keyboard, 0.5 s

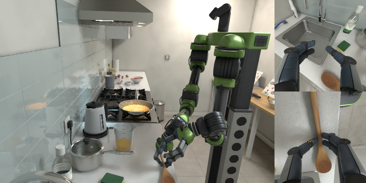R 161 653 864, 5 100 0, 100 -5 1, 8, tips 0 -14 144, 12 11 147, -12 11 146. L 121 449 656, -74 50 -45, -47 9 88, 28, tips 0 23 145, 12 -22 147, -12 -22 146. Base. Camera 685, 1 29 96, 100 -3 0

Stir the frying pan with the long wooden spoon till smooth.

R> r10 x8 L> x1
